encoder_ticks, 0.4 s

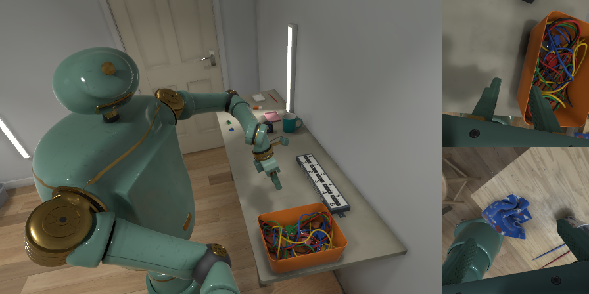R joints 55 -18 58 110 54 157 38, 388 -418 207, 0 0 -100, 0 -100 0, 110. L joints 55 59 -67 129 83 -97 119, 406 225 183, 31 -9 -94, 36 -91 21, 40. Torso joints 421. Base. Camera 453 -424 839, -28 76 -59, 96 24 -14
2671,1845,2707,3300,2665,3832,2485,110,2674,2715,1284,3510,2992,946,3399,40,421,0,0,2048

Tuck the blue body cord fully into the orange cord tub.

2672,1845,2708,3300,2665,3832,2484,110,2809,2478,1217,3254,3190,764,3756,40,421,0,0,2048
